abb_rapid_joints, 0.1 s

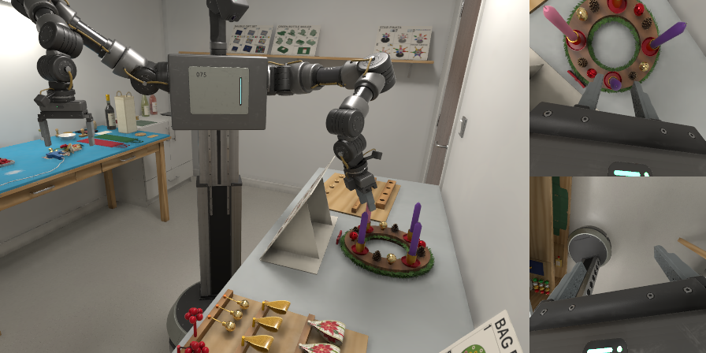R joints -13 129 5 133 -56 20 146, 345 -452 374, 0 0 -100, 0 -100 0, 110. L joints 103 39 -131 100 -78 -6 63, 497 448 204, -3 41 -91, 100 7 0, 46. Torso joints 896. Base. Camera 1397 -43 645, -92 16 -35, 16 99 3
T_ROB_R: MoveAbsJ [-12.8,128.6,5.2,133.0,-56.0,20.0,145.6], vmax, fine, tool0;
T_ROB_R: g_MoveTo 110.0;
T_ROB_L: MoveAbsJ [103.2,38.7,-131.2,99.9,-77.7,-6.3,63.3], vmax, fine, tool0;
T_ROB_L: g_MoveTo 45.6;
Set_torso [896.3];
Set_base [0.0,0.0,0.0];

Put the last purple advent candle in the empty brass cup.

T_ROB_R: MoveAbsJ [-12.5,128.7,5.3,133.1,-56.0,20.3,145.6], vmax, fine, tool0;
T_ROB_L: MoveAbsJ [109.6,41.0,-132.1,100.4,-77.6,2.1,66.7], vmax, fine, tool0;
T_ROB_L: g_MoveTo 85.6;
Set_torso [894.9];
Set_base [0.3,0.1,0.0];
